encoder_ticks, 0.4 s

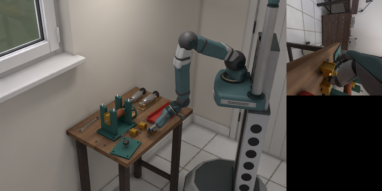R joints -33 55 130 -63 -61, 478 247 37, 73 -16 -67, 21 98 0, 22, tips 15 27 124, 23 64 126, 7 65 125. Torso joints 658. Base. Camera 168 1896 1266, 18 -84 -52, -98 -21 0
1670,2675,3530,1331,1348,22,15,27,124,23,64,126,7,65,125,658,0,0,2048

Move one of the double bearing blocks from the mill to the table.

1670,2675,3529,1332,1348,32,14,22,124,23,71,126,7,70,125,658,0,0,2048
